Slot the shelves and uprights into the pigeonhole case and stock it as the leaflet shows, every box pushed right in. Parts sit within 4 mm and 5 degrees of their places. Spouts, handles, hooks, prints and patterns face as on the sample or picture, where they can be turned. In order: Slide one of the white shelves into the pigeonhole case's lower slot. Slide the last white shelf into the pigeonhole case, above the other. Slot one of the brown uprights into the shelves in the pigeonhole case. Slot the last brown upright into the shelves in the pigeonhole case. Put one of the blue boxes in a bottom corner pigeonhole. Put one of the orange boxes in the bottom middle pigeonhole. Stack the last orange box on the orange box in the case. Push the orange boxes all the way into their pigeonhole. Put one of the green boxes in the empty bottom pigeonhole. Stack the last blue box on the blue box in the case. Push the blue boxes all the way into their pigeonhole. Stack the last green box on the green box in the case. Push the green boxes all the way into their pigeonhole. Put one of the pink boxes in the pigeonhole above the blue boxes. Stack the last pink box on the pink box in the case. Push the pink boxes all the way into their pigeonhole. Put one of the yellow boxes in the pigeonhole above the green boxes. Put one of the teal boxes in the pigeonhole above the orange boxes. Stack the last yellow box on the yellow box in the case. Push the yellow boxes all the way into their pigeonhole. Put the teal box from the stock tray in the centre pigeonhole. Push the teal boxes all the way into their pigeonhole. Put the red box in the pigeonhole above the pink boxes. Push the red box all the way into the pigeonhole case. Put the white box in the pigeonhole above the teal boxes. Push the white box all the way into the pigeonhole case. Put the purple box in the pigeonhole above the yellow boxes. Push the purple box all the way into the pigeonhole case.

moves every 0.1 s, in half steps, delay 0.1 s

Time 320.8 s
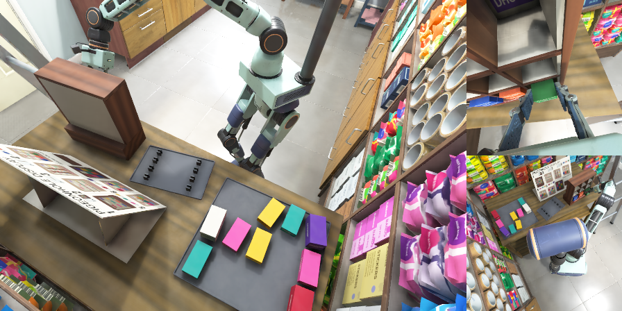C555 R375673435480582446407501537052e469577477

R500500500500500500510
hold
hold
hold
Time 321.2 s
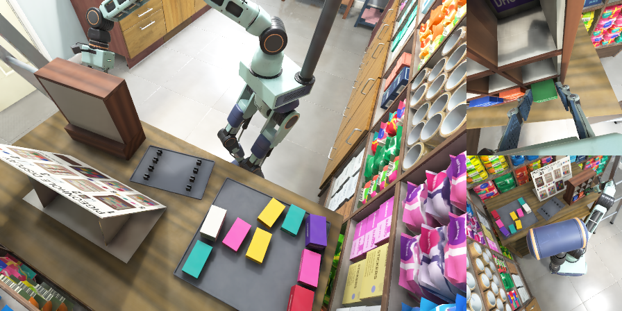C555 R375673434480582446407501537062e469577477

hold
hold
R505508512
R509518524
R513528537
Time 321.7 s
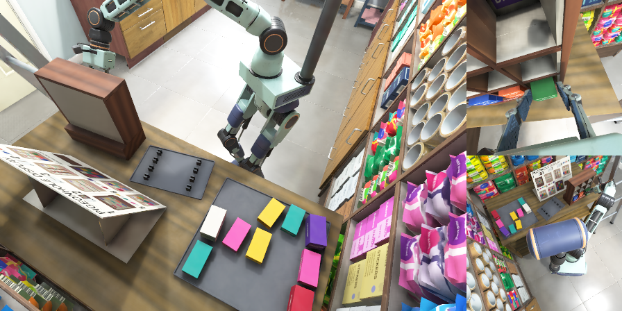C555 R376675436480582446407501537062e469577477

R515532543
R512524532500498500500
R504512516
R502504504
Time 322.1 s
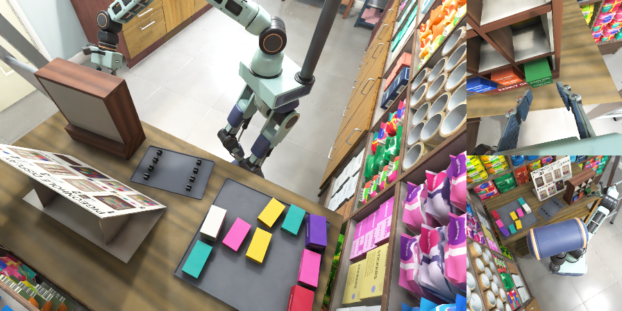C555 R379680443480582446407501536062e469577482

R502502501502500501500
hold
R500498500500500500468
hold
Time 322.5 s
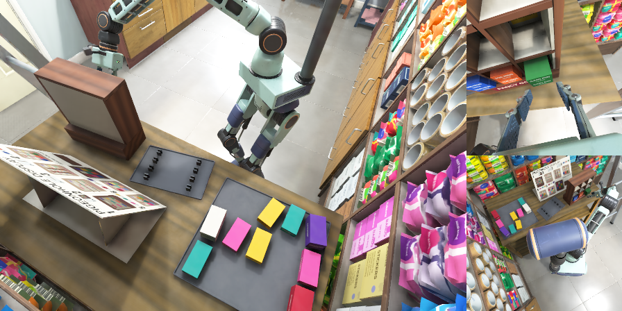C555 R379680444480582447407501536062e469577483

hold
hold
hold
hold
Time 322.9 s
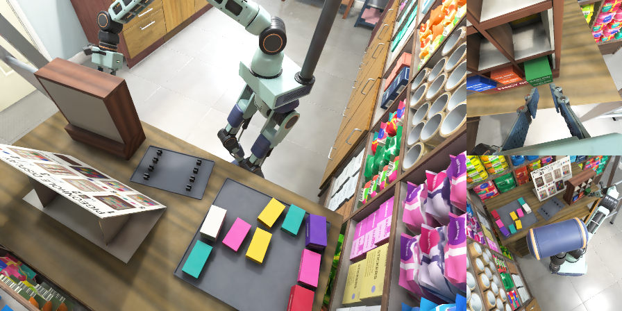C555 R379680444480582446407501536030e469577483

R499500497
R495500488
R491502476
R488502468
R489502464
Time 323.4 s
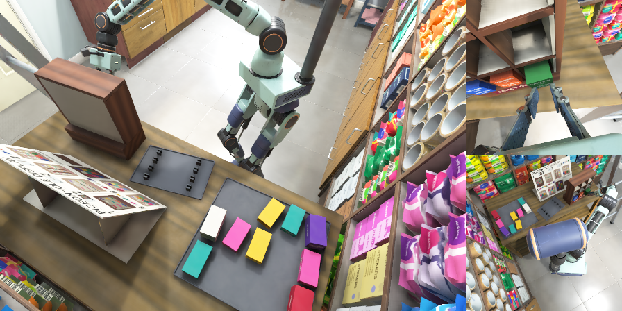C555 R378680441480582446407501536030e468578481

R491500472
R495500485
R496500495
R498500499
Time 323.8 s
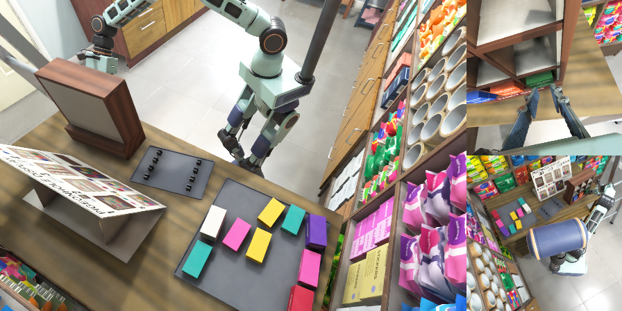C555 R376680436480582447407501536030e467580478

hold
hold
R510500510501500498537
R527498518504502498500
R557490509507504495500
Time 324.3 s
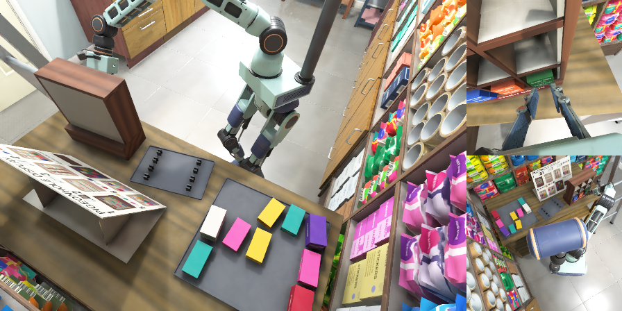C555 R377680437481583447407501536036e468579478

R586484491510504490500
R601482477514504487500e554428457
R604484467514504487500e560432451
R605484461514506487500
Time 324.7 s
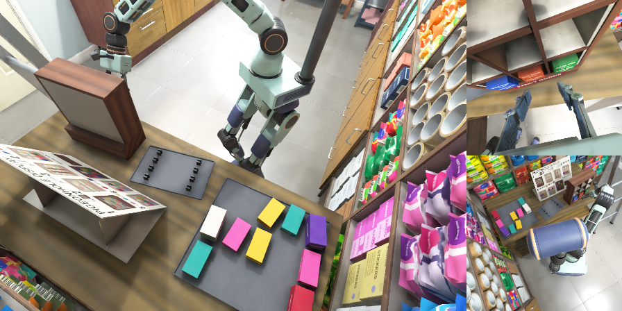C555 R395677435484588454408504540067e477566475

R603484460512506486500
R599486455511504488500
R599488453510504490500
R599488448510504490500
